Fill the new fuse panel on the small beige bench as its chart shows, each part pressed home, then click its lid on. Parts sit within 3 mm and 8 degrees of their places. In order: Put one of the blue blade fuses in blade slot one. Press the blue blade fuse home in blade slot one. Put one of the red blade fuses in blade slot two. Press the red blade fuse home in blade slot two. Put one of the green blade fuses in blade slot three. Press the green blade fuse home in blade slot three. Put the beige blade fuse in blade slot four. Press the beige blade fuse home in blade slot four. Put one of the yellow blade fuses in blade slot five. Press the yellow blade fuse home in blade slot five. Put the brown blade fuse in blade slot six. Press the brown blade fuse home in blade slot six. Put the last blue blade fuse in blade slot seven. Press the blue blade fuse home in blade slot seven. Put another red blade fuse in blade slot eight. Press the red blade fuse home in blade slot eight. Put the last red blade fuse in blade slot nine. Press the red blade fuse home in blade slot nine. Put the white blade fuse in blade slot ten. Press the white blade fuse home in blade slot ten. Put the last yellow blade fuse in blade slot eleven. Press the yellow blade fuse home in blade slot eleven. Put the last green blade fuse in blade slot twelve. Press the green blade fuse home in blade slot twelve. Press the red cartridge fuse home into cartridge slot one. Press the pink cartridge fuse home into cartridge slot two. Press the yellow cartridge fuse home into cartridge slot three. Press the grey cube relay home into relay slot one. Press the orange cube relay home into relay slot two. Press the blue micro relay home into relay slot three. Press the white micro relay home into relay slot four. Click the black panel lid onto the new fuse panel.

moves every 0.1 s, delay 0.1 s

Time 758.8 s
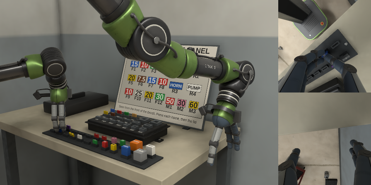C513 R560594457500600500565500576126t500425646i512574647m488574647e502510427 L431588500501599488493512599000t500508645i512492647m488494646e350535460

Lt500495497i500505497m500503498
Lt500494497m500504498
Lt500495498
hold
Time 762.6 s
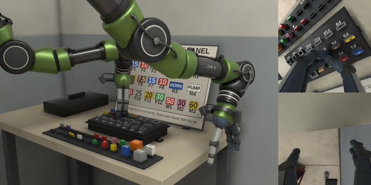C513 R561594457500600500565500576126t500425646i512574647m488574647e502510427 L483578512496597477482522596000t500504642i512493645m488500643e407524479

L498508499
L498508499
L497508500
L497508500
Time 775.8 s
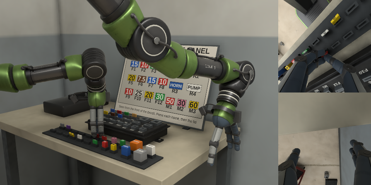C513 R561594457500600500565500576126t500425646i512574647m488574647e502510427 L466588485501599488493512599000t500506644i512493646m488497645e380534466

hold
L499489500t500488494i500513495m500508497
L500478501t500479488i500520490m500515493
L505465505t500475484i500524487m500518490
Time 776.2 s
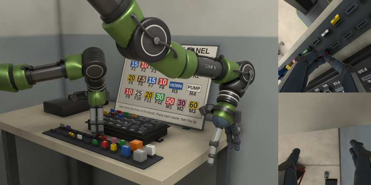C513 R561594457500600500565500576126t500425646i512574647m488574647e502510427 L466585485501599488493512599000t500505644i512493647m488499644e381534466

L512459511
L524466522498498501500t500478486
L536479532496496503500
L546490540495494504500
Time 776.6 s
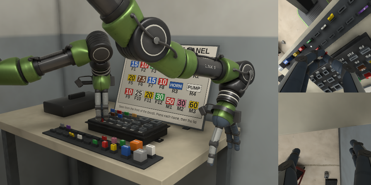C513 R560594457500600500565500576126t500425646i512574647m488574647e502510427 L473574491500599486491513599000t500504643i512493647m488500644e390531468

L549496543494494505500
L543501538494494505500
L533505530495494504500
L520508519
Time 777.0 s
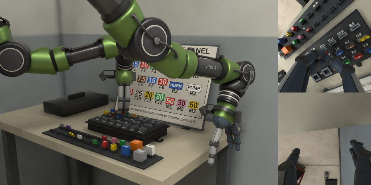C513 R561594457500600500565500576126t500425646i512574647m488574647e502510427 L488574504495598479483520597000t500504643i512493647m488500644e410522476

L509508509i500525486
L502505503500499500500
hold
hold
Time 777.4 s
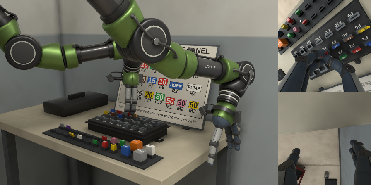C513 R560594457500600500565500576126t500425646i512574647m488574647e502510427 L490576506494597478481521596000t500504643i512493647m488500644e413520478

hold
hold
L498501500
L497502500
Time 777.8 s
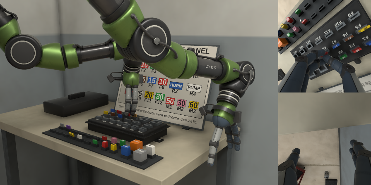C513 R561594457500600500565500576126t500425646i512574647m488574647e502510427 L491576506495597478481520596000t500504643i512493647m488500644e413520478

L497503500
L498503500
L498503499
L499503499t500479487i500525485
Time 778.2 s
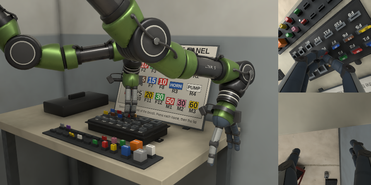C513 R561594457500600500565500576126t500425646i512574647m488574647e502510427 L490578506495597478481520596000t500504643i512493647m488500644e413520478

L498504499
L498505500
L498506500
L498507500
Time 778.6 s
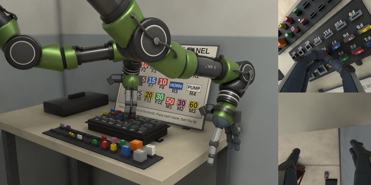C513 R560594457500600500565500576126t500425646i512574647m488574647e502510427 L490578506495597478481520596000t500503643i512493646m488500644e413520478

L498508500
L497508500t500480489
L497509499
L497509499
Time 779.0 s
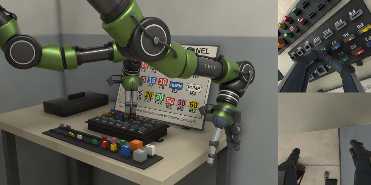C513 R560594457500600500565500576126t500425646i512574647m488574647e502510427 L490579506495597478481520596000t500503642i512493646m488500644e413520478

L497509499
L497509499
L497509499t500479486i500523488
L497509499
hold
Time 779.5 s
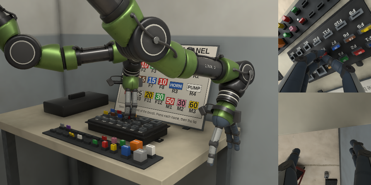C513 R560594457500600500565500576126t500425646i512574647m488574647e502510427 L490580506495597478481520596000t500502642i512492646m488500644e413520478

hold
L498504499
L498500499
L498499499
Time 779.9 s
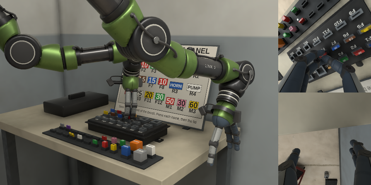C513 R560594457500600500565500576126t500425646i512574647m488574647e502510427 L490580507495597478481521596000t500501641i512492646m488500643e413520478

hold
L499499499500500499500
hold
hold
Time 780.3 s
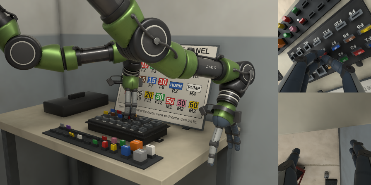C513 R561594457500600500565500576126t500425646i512574647m488574647e502510427 L490579506495597478481521596000t500501641i512492646m488500643e413520478

L499500499t500485491i500519491m500511494
Lt500495497i500507497m500504498
Lt500501500i500499500m500499500
Lt500502500i500498500m500498500
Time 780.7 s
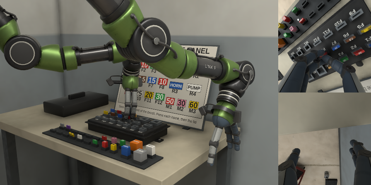C513 R561594457500600500565500576126t500425646i512574647m488574647e502510427 L490579506495597478481521596000t500503642i512491647m488499644e413520478

Lt500502500i500496500m500497500
Lt500503500i500496500m500496500
Lt500502500
Li500497499
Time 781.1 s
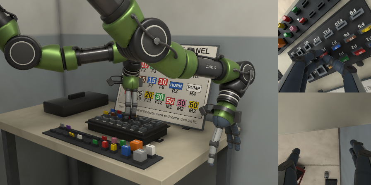C513 R561594457500600500565500576126t500425646i512574647m488574647e502510427 L490580506495597478481521596000t500506642i512487647m488496644e413520478

Lt500502501i500499500m500495501
Lt500504502m500495501
L498499500t500505502i500501500
L498496500t500505502
L498493500500501500500t500505502
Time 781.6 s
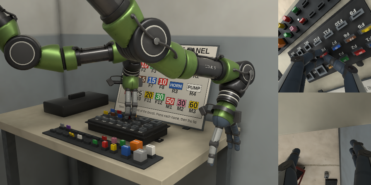C513 R561594457500600500565500576126t500425646i512574647m488574647e502510427 L490579506495597478481521596003t500508643i512486647m488491645e413520478

L498491500501506499500
L499490500502511498500t500502501m500498501
L498492499504516497500t500502501m500497501
L498494498504519497500t500502501
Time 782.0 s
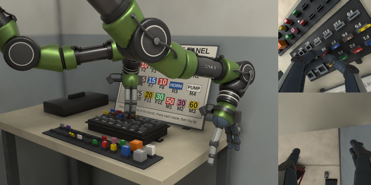C513 R561594457500600500565500576126t500425646i512574647m488574647e502510427 L490577506495598480489520597007t500512645i512487646m488490645e411522477

L497496498505521496500m500498501
L497497498505522496500
L497497498505523496500t500501500m500499501
L497497498505524496500
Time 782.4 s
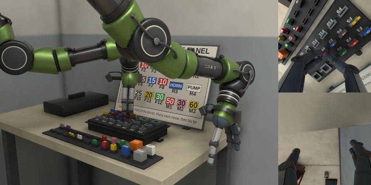C513 R561594457500600500565500576126t500425646i512574647m488574647e502510427 L490576506494599486513514598010t500514645i512487646m488487646e406525475

L497497498505524496500
L497497498505524496500
L497497498505523496500
L497497498505521495500
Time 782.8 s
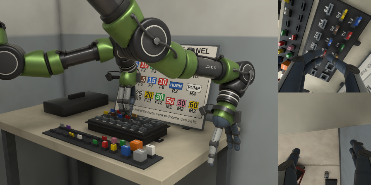C513 R561594457500600500565500576126t500425646i512574647m488574647e502510427 L489575505496600494540507591011t500514645i512487646m488487647e400528473

L497497498505520496500
L497497499504517496500
L497498499503512498500
hold
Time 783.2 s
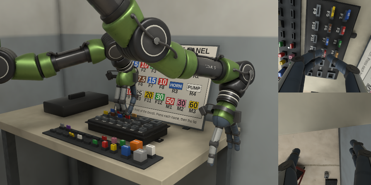C513 R561594457500600500565500576126t500425646i512574647m488574647e502510427 L489574505499600499558501581011t500514645i512487646m488487647e396529472

hold
hold
hold
L498500499t500496500i500505500m500505500
L498501499
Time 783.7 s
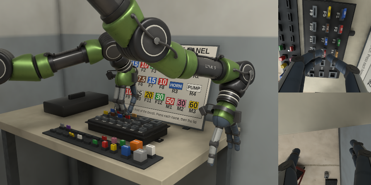C513 R561594457500600500565500576126t500425646i512574647m488574647e502510427 L489574505500600501562500578010t500514645i512487646m488487647e394530471

L498503499t500496500m500506500
L498504500t500496500i500505500m500506500
L498504500t500496500i500505500m500505500
L499503500t500496500
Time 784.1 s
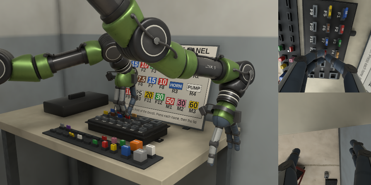C513 R561594457500600500565500576126t500425646i512574647m488574647e502510427 L489575505500600501562500578000t500509645i512492647m488493647e394530471

L499503500t500497499i500502499m500503499
L499503500t500489495i500508496m500509496
L498504500t500491496i500507497
L498505500t500495498i500504499m500505498
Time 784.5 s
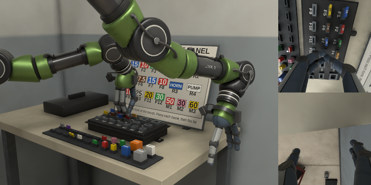C513 R560594457500600500565500576126t500425646i512574647m488574647e502510427 L489576505500600501562499578000t500504644i512497645m488497646e394530471

L497507500t500496498m500506498
L497508500t500495498i500504499
Lt500494497i500505498m500507497
L497509499
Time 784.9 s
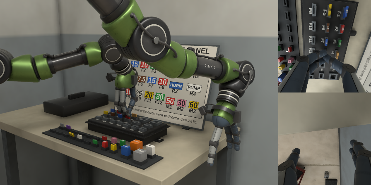C513 R560594457500600500565500576126t500425646i512574647m488574647e502510427 L489576505501600501562499578000t500505644i512497645m488497646e394530471

Lt500492497i500505498m500508497
hold
L496509499t500490495i500506497m500508496
hold
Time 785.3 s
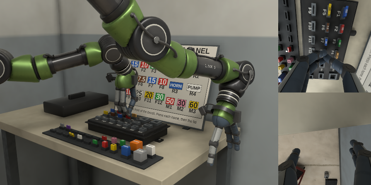C513 R560594457500600500565500576126t500425646i512574647m488574647e502510427 L489576505501600501562499578000t500505644i512498645m488498646e394530471

Lt500489495i500507497m500510496
Lt500488494i500508496m500510495
hold
L495510498t500486493i500509496m500511494
L495511498
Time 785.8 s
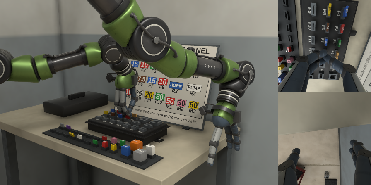C513 R560594457500600500565500576126t500425646i512574647m488574647e502510427 L489576505501600501562499578000t500505644i512498644m488498645e394530471

L495512498t500485492i500510495m500512494
L495513498
L495512499t500483492i500512495m500514494
L496512499
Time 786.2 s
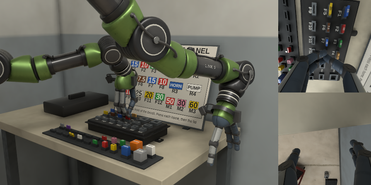C513 R560594457500600500565500576126t500425646i512574647m488574647e502510427 L489577505501600501562498578000t500505643i512497645m488498645e393530471

L496513499t500482491i500513494m500515493
hold
L496514499t500481489i500514493m500516492
hold
Lt500479488i500515492m500517491
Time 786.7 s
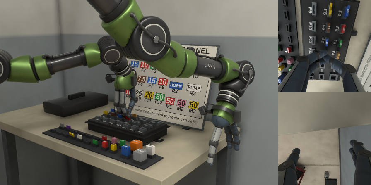C513 R560594457500600500565500576126t500425646i512574647m488574647e503509427 L489577505501600501562498578000t500505644i512498645m488498646e393530471

hold
Lt500478487i500516491m500518490
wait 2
L496510499
L497506499
L497502499
L498498500
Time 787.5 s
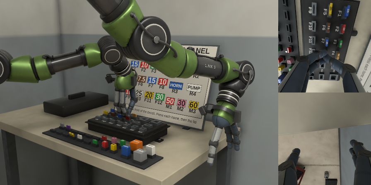C513 R560594457500600500565500576126t500425646i512574647m488574647e503510427 L489577505501600501562499578000t500505644i512498645m488498645e393530471

L498494500
L499491500
L499490500t500485492i500510495m500511494
L499491500t500500499i500498500m500498499
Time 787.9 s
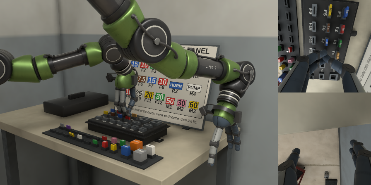C513 R561594457500600500565500576126t500425646i512574647m488574647e502510427 L489575505500600501562500578000t500502642i512499644m488499645e394530471

Lt500512503i500489502m500488501
Lt500512503i500489502m500488501
hold
Lm500495501
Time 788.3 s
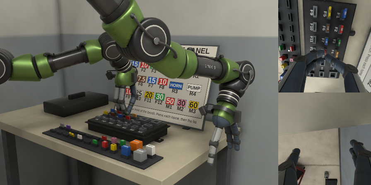C513 R561594457500600500565500576126t500425646i512574647m488574647e502510427 L489574505500600501562500578007t500513645i512488647m488488646e394530471

L499499500
hold
hold
L496500496
L493500491
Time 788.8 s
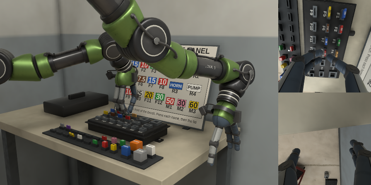C513 R561594457500600500565500576126t500425646i512574647m488574647e502510427 L489574505500600501562500578010t500514645i512487647m488487646e394530471

L487500483499495500500
L483499476498489500500i500501500
L479499469497483500500t500497499i500503499m500502499
L476499465496480501500t500499500i500502500m500502500
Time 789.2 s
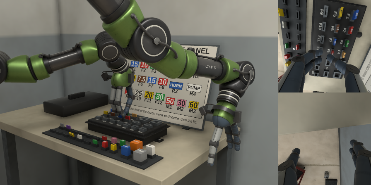C513 R561594457500600500565500576126t500425646i512574647m488574647e502510427 L485574499500600499557501582010t500514645i512487647m488487646e392531470

L475500463496478501500t500497499i500502499m500502499
L475502464496476501500t500495498i500504498m500504499
L477507467496476502500t500499500i500501500m500500501
L480512472496476502500t500501501i500499501m500500501
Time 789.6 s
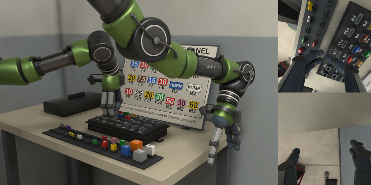C513 R561594457500600500565500576126t500425646i512574647m488574647e502510427 L477575485500600494530506595003t500510644i512491645m488490646e386533466

L485517479496477502500
L490520486496477501500t500502501
L494519493497479501500
L497515497497481501500
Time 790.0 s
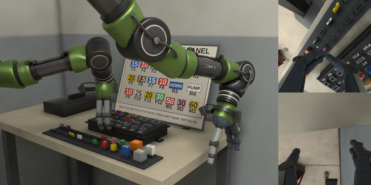C513 R561594457500600500565500576126t500425646i512574647m488574647e502510427 L473581479501599490504510599006t500512645i512489647m488489647e386533465

L498510499498488501500
L499506500
hold
L498501500500499500500
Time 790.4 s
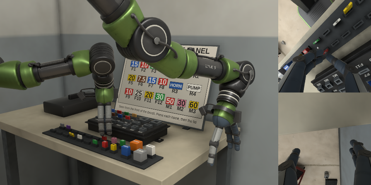C513 R561594457500600500565500576126t500425646i512574647m488574647e502510427 L473584479501599488493512599007t500512645i512489647m488489647e387532465

hold
hold
hold
L499503500
L499506500
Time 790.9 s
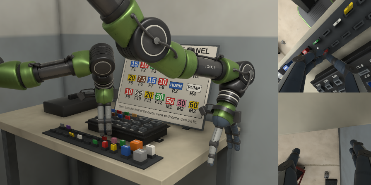C513 R561594457500600500565500576126t500425646i512574647m488574647e502510427 L473584479501599488493512599007t500512645i512489647m488489647e387532465

L499508500
L499508500
L499507500
L499505500
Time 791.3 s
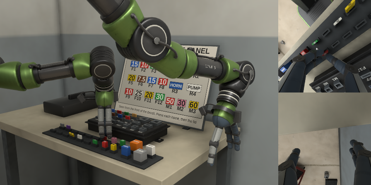C513 R561594457500600500565500576126t500425646i512574647m488574647e502510427 L473586479501599488493512599007t500512645i512489647m488489647e387532465

hold
L498501500
hold
Lt500495500i500505500m500505500
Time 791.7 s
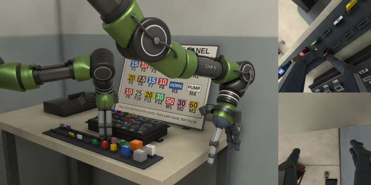C513 R561594457500600500565500576126t500425646i512574647m488574647e502510427 L473588479501599488493512599007t500512645i512489647m488489647e387532465

hold
Lt500495500i500506500m500505500
Lt500499499i500501499m500501499
Lt500497498i500503498m500502499
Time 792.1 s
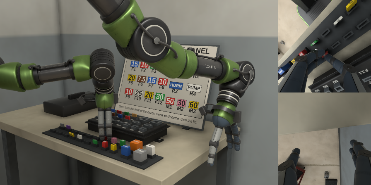C513 R561594457500600500565500576126t500425646i512574647m488574647e502510427 L473588479501599488493512599000t500509646i512492647m488493647e387532465

Lt500494497i500506497m500504498
Lt500493497
hold
Lt500495498m500502499
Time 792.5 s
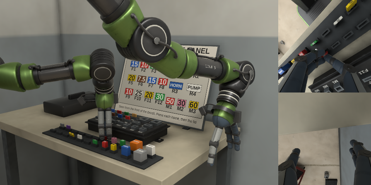C513 R561594457500600500565500576126t500425646i512574647m488574647e502510427 L473588479501599488493512599000t500507644i512493647m488496645e387532465

Li500507497m500502499
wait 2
L499490500t500489495i500512495m500507497
L498480501t500480489i500519491m500514493
L497467505t500476485i500523488m500517491
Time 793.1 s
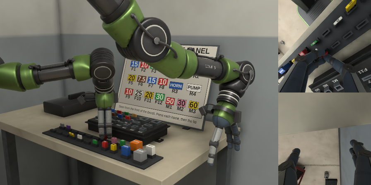C513 R561594457500600500565500576126t500425646i512574647m488574647e502510427 L473586479501599488493512599000t500506644i512493646m488497645e387532465

L496461513m500516491
L493466527498499501500i500524487
L490476540497497502500t500479487
L487487552496496503500
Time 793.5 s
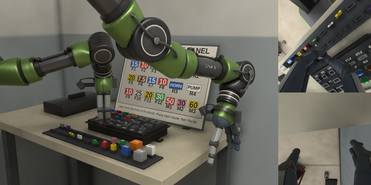C513 R561594457500600500565500576126t500425646i512574647m488574647e502510427 L471574487500599487492513599000t500504643i512493646m488500644e388532467

L486494559496495504500
L485498561496495504500
L485500559496495504500
L487504550496495503500
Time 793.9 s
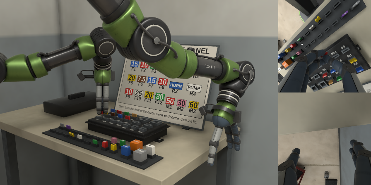C513 R561594457500600500565500576126t500425646i512574647m488574647e502510427 L466573506497598481485518597000t500504643i512493646m488500644e390531473

L490508538497496503500
L494509523498497502500
L496508511
hold
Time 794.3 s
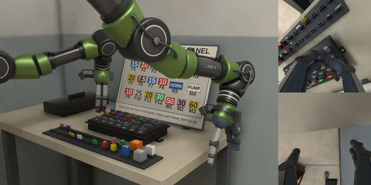C513 R561594457500600500565500576126t500425646i512574647m488574647e502510427 L464576516495597478481521596000t500504643i512493646m488500644e392530477

L498502500
Lt500480488i500525486
hold
hold
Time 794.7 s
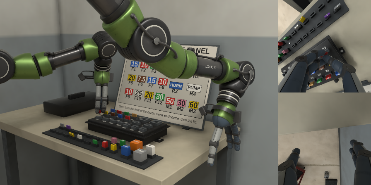C513 R561594457500600500565500576126t500425646i512574647m488574647e502510427 L464576516495597478481521596000t500504643i512493646m488500644e392530477

L498501500
L497503500500499500500
L497504499
L498503499
L499502500
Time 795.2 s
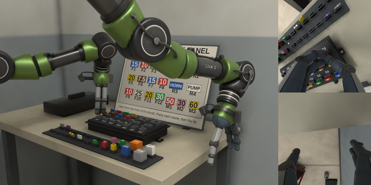C513 R561594457500600500565500576126t500425646i512574647m488574647e502510427 L463578516495597478480521596000t500504643i512493646m488500644e391530477

L499502500
L498503500
L498505500
L498507500
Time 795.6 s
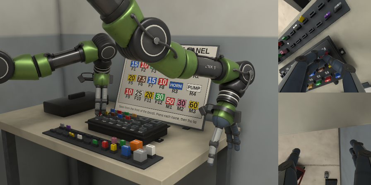C513 R560594457500600500565500576126t500425646i512574647m488574647e502510427 L463578516495597478480521596000t500504643i512493646m488500644e391530477

L498508500
L498508499t500481489i500526485
L498508499
L498508499
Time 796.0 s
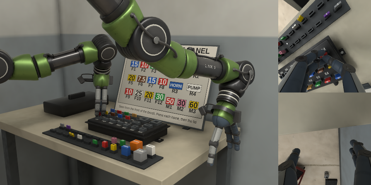C513 R560594457500600500565500576126t500425646i512574647m488574647e502510427 L463579516495597478480521596000t500503642i512493646m488500644e391530477

L498509499
L498509499t500483491
L498510499t500479487i500522488
hold
